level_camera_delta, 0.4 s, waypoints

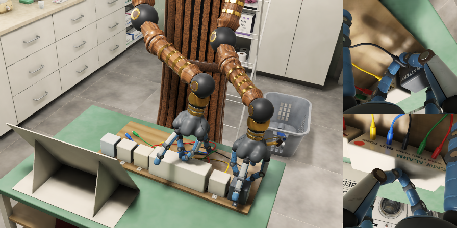R 85 880 1076, -17 98 -11, 57 0 -82, 0, tips 0 -6 179, 126 0 173, 0 8 178, -115 0 177. L 312 943 1033, -6 99 -10, 90 1 -44, 6, tips 0 12 177, 121 0 175, -1 -13 178, -123 0 175. Camera 1854, 3 55 84, 100 -5 0

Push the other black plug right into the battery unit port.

R499512500499500500500t500507497i503500498m500491495r500500500 L499503498500499499494t500475482i500500500m501537471r494500496
